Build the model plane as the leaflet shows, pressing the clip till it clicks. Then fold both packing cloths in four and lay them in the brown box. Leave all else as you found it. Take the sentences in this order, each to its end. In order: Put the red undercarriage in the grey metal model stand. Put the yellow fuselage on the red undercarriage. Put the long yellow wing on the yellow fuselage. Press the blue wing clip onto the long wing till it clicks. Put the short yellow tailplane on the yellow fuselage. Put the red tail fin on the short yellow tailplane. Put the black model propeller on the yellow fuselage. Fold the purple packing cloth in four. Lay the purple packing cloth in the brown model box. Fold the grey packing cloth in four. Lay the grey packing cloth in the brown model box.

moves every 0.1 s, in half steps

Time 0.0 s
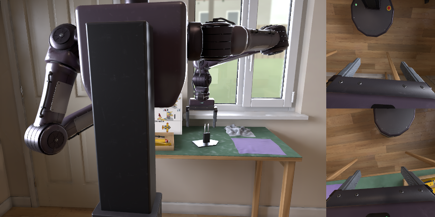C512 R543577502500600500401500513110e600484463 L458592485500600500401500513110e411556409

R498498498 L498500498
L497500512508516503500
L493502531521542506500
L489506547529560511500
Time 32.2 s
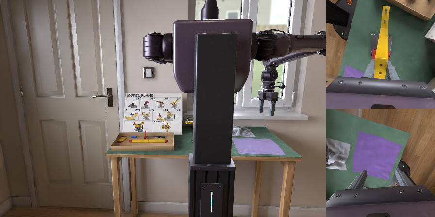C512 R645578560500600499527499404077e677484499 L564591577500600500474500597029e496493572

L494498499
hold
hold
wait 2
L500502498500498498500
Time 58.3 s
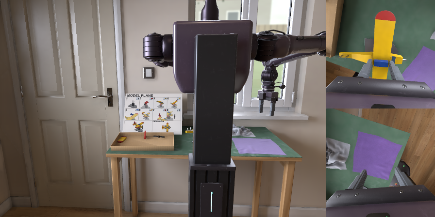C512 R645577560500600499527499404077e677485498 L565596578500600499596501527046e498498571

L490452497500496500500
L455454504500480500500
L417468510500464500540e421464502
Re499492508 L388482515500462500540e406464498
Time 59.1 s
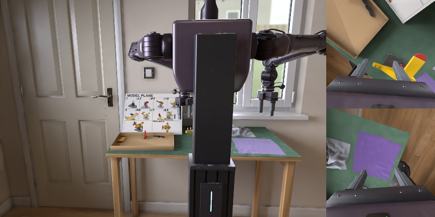C512 R644577560500600499527499404077e677484499 L532588582500600499581500559067e462489567

L372512515500476500535e404494452
L370514513500476500500
L370514515500476500500
L370514515500478500500
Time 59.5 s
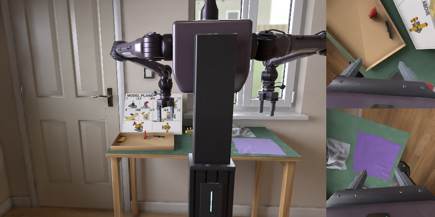C512 R645578560500600499527499404077e677484498 L503591586501600499569500573100e441488554

L372516515500478502500
L372520515500476502500
L374520515502476500500e461502452
L374522515502476500500e468498457
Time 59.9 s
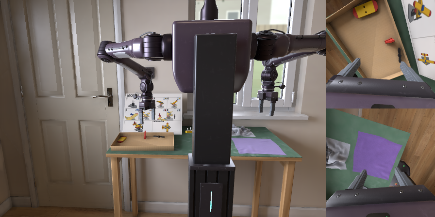C512 R644577560500600499527499404077e677484498 L472595590501600500552500585109e429489541

L374524515500474500500e479504470
L376528514500472500500e486506478
L380532514502470500500e491512487
L396538512502470502500
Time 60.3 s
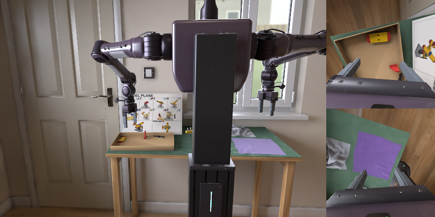C512 R644577560500600499527499404077e677484499 L444602594501600500533500594109e425490535

L417544508500472502500
L451546505500480500500
L482542502
L498524500502498502500
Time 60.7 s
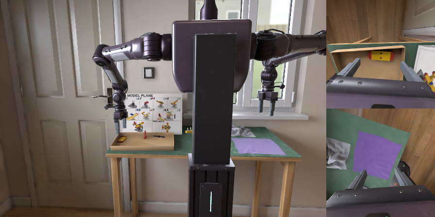C512 R644577560500600499527499404077e677484498 L432611595501600500519500598109e427495537

L502506498
hold
hold
hold
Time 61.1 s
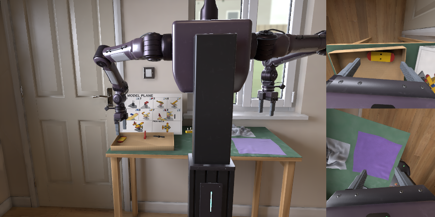C512 R644577560500600499527499404077e677484498 L432613595500600500519500598109e427495537

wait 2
L502498498
hold
L502498498
hold
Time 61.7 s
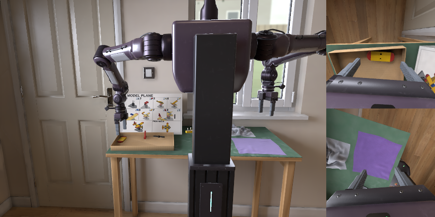C512 R644577560500600499527499404077e677484498 L432613595500600500519500598109e427495537

hold
L500516498500498500500
L500534498
L502544498500498500500
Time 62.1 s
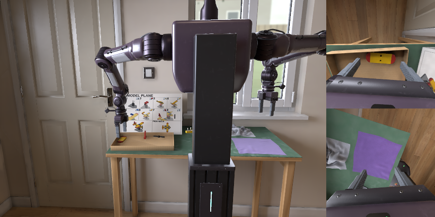C512 R644577560500600499527499404077e677484498 L432618595500600500518500598109e429497539

L502546500
L500538498
L500526498
L500512498
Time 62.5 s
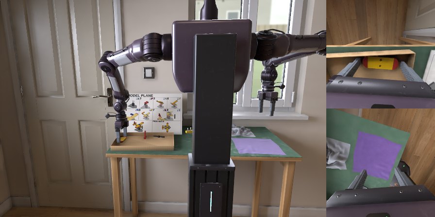C512 R644577560500600499527499404077e677484498 L432626595500600500518500598109e432502542

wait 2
L502498498500500500460
L500498498500500500460
L500500498500500500460
hold
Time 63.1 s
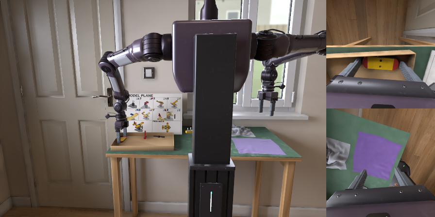C512 R644577560500600499527499404077e677484498 L432626595500600500517500598099e432503542

L500498498500500500460
L500498498500500500490
L500498498500500500490
L500498498500500500490
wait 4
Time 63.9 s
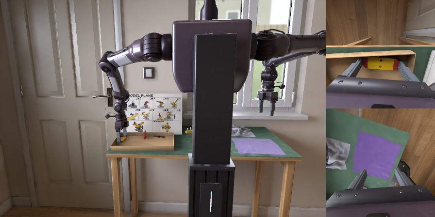C512 R644577560500600499527499404077e677484498 L432626595500600500517500598097e432503542

L502476498
L504448498
L513422495500496500500e478454480
L529408489500490500500
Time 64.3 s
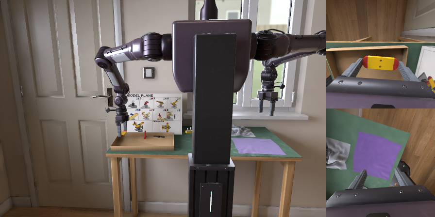C512 R644577560500600499527499404077e677484498 L435613595500600500515500599097e428497539

L562414482500486500500
L593428475498486500500
L611444471498486500500
L618458470500486500500
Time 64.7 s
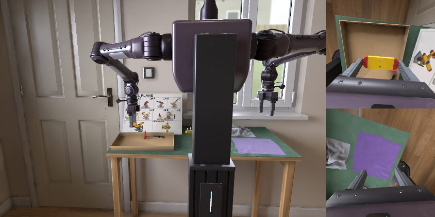C512 R644577559500600499527499404077e677484499 L452600591500600500506500600097e425491534

L622468470500488500500e515492528
L622474468498488498500
L622480468498488498500
L622484466500490500500
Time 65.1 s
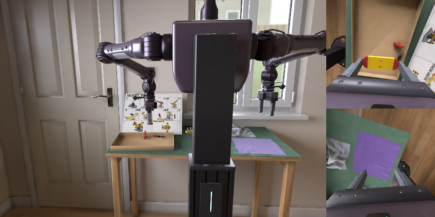C512 R644577560500600499527499404077e677484499 L482594583500600500495500600097e429491541

L622486468500490500500
L624488468500488500500e565508569
L624492468500488500500e575510570
L622494470500488500500e586514567
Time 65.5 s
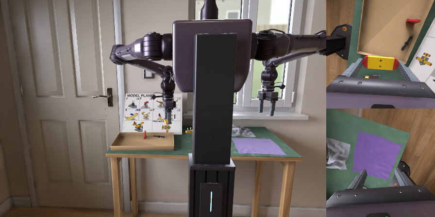C512 R644577560500600499527499404077e677484499 L506592578500600500488500599097e443493555

L620498468500486498500e592518560
L616500470500486498500e597516552
L599506474500486498500e594508542
L578512480500486498500e581502530
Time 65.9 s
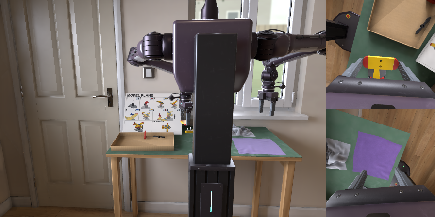C512 R645578560500600499527499404077e677484498 L534593571500600500476500597097e463496567

L544520486500490500500
L515524493
L502516496
L498506498500500498500
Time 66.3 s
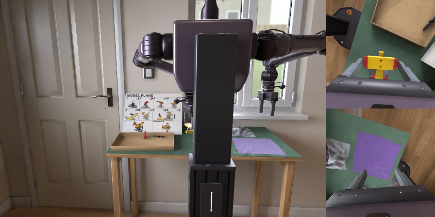C512 R644577560500600499527499404077e677484499 L538597570500600500473500596097e471498569

hold
hold
hold
L498500498
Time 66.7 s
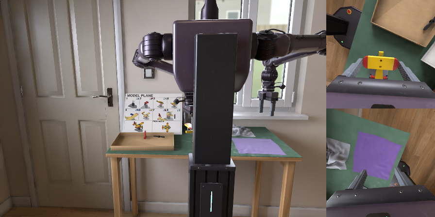C512 R645578560500600499527499404077e677484499 L538597570500600500473500596097e470498569

L496504498
L494508497
L496510498
L498510498
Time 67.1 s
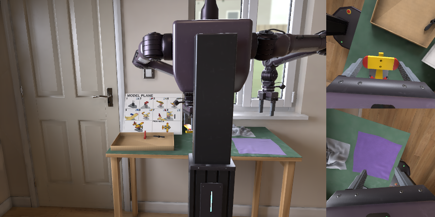C512 R645577560500600499527499404077e677484499 L538599570500600500473500596097e470499568

L498510498
L498510498
L498508498
L498508500
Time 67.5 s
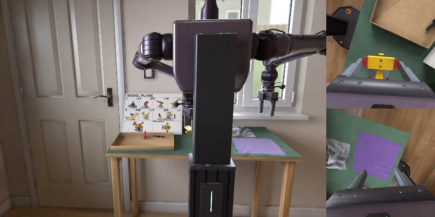C512 R645578560500600499527499404077e677484499 L538601570500600500473500596097e471500568

L498510500
L498510498
L498508498
L498504498
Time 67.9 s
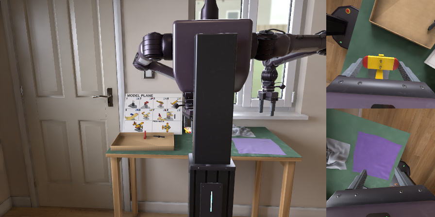C512 R645578560500600499527499404077e677484499 L538603570500600500473500596097e471502568

hold
L498500498
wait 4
L496500498
hold
hold
hold
L498500498498500502510
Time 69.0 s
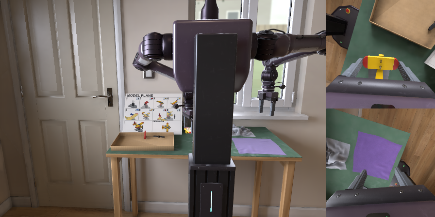C512 R645578560500600499527499404077e677484499 L538604570500600500473500596097e471502568

L498498498498500502509
L498498500500500500500
hold
L498500498
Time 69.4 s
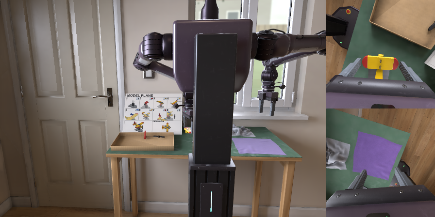C512 R645578560500600499527499404077e677484499 L538604570500600499473500596106e471502568

hold
hold
hold
L498472498
L494448499500506500500
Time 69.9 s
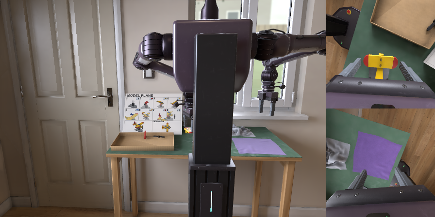C512 R645578560500600499527499404077e677484499 L538600570500600500474500596106e471501568

L475452510500534500500e478460500
L452468521500562500460e462458494
L430482533500570500460e449460487
L414494539500570500460e438468478
